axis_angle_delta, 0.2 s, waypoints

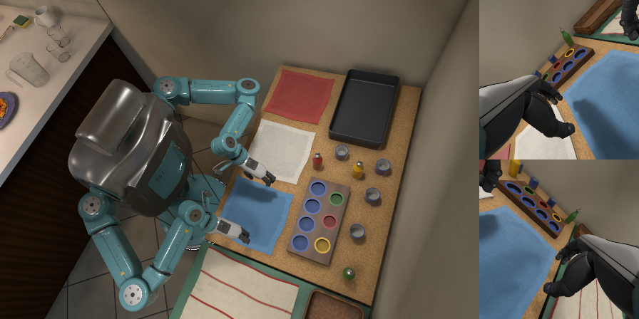R 499 -123 893, 0 0 -100, 100 0 0, 54, tips 15 12 124, 21 82 126, 4 81 125. L 501 94 902, 0 0 -100, -100 0 0, 55, tips 15 -12 124, 21 -82 126, 4 -82 125. Base. Camera 823 -253 1984, -35 33 -88, 89 40 -21

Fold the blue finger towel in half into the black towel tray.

right position: 0.1 0.6 -2.5; rotation: 0.34 -0.91 0.24 0.1; gripper: 5.4; thumb: 0.0 0.0 0.0; index: 0.0 0.0 0.0; middle: 0.0 0.0 0.0
left position: -0.1 -0.9 -2.8; rotation: -0.75 -0.66 0.10 0.1; gripper: 5.5; thumb: 0.0 0.0 0.0; index: 0.0 0.0 0.0; middle: 0.0 0.0 0.0
base: 0.0 0.0 0.0
